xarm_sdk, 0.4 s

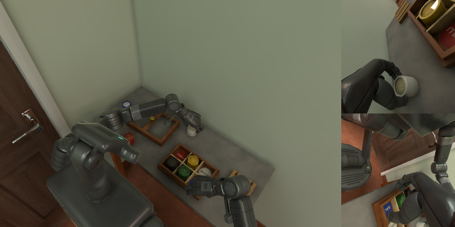R 314 -163 135, 24 18 -95, -58 81 0, 61, tips 15 8 124, 24 84 125, 6 85 126, -10 40 66, -22 39 60. L 610 93 48, 30 7 -95, -21 98 0, 48, tips 15 -13 124, 24 -77 125, 6 -76 125, -10 -40 66, -21 -40 59. Camera -45 -315 1072, 49 42 -76, 66 -75 1
right.set_servo_cartesian([314.2, -163.2, 135.5, 179.9, 17.6, -144.3])
right.set_gripper_position(544)
right.move_thumb(14.8, 8.2, 124.3)
right.move_index(23.9, 84.4, 125.4)
right.move_middle(6.2, 84.7, 125.6)
right.move_ring(-10.2, 39.7, 66.1)
right.move_little(-21.6, 38.8, 59.5)
left.set_servo_cartesian([610.5, 93.4, 47.8, 179.8, 18.2, -167.7])
left.set_gripper_position(425)
left.move_thumb(15.0, -13.4, 124.3)
left.move_index(23.9, -76.6, 125.3)
left.move_middle(6.1, -76.2, 125.4)
left.move_ring(-10.0, -40.3, 66.0)
left.move_little(-21.2, -39.6, 59.0)

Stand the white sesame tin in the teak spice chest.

right.set_servo_cartesian([314.1, -163.2, 135.5, 180.0, 17.6, -144.3])
right.set_gripper_position(546)
right.move_thumb(14.9, 7.8, 124.3)
right.move_index(23.9, 84.6, 125.4)
right.move_middle(6.2, 84.9, 125.6)
right.move_ring(-10.2, 39.8, 66.1)
right.move_little(-21.4, 38.8, 59.6)
left.set_servo_cartesian([604.0, 84.9, 82.4, 179.7, 18.5, -169.7])
left.set_gripper_position(277)
left.move_thumb(16.9, -33.5, 121.4)
left.move_index(23.0, -67.6, 124.2)
left.move_middle(6.1, -66.2, 123.2)
left.move_ring(-9.9, -40.2, 60.7)
left.move_little(-20.5, -40.6, 54.8)
